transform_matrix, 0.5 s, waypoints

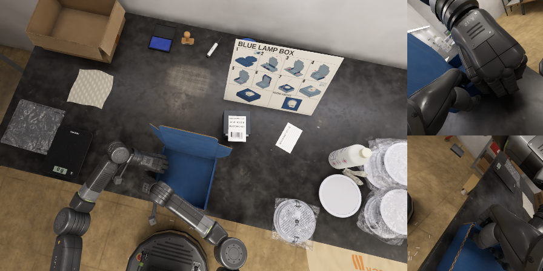R 511 107 26, 8 -16 -98, 1 99 -16, 4, tips 14 35 124, 17 54 125, 4 54 125, -12 56 120, -27 57 108. L 602 105 24, -1 -15 -99, 1 99 -15, 5, tips 15 -39 123, 22 -58 125, 5 -59 125, -12 -60 121, -27 -61 109. Base. Camera 543 -104 1113, 22 5 -97, 22 -98 0
right matrix: -0.997 0.005 0.082 0.511 -0.008 0.987 -0.159 0.107 -0.081 -0.159 -0.984 0.026; gripper: 0.004; thumb: 0.014 0.035 0.124; index: 0.017 0.054 0.125; middle: 0.004 0.054 0.125; ring: -0.012 0.056 0.120; little: -0.027 0.057 0.108
left matrix: -1.000 0.011 -0.006 0.602 0.012 0.988 -0.154 0.105 0.004 -0.154 -0.988 0.024; gripper: 0.005; thumb: 0.015 -0.039 0.123; index: 0.022 -0.058 0.125; middle: 0.005 -0.059 0.125; ring: -0.012 -0.060 0.121; little: -0.027 -0.061 0.109
base: 0.000 0.000 0.000

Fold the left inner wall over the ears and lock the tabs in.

right matrix: -0.997 0.006 0.083 0.512 -0.007 0.987 -0.160 0.106 -0.083 -0.160 -0.984 0.026; gripper: 0.000; thumb: 0.015 0.059 0.114; index: 0.020 0.036 0.117; middle: 0.005 0.048 0.121; ring: -0.012 0.055 0.120
left matrix: -1.000 0.011 -0.007 0.602 0.012 0.988 -0.154 0.104 0.005 -0.154 -0.988 0.059; gripper: 0.015; thumb: 0.015 -0.031 0.123; index: 0.022 -0.065 0.125; middle: 0.005 -0.065 0.125; ring: -0.012 -0.067 0.121; little: -0.027 -0.068 0.109
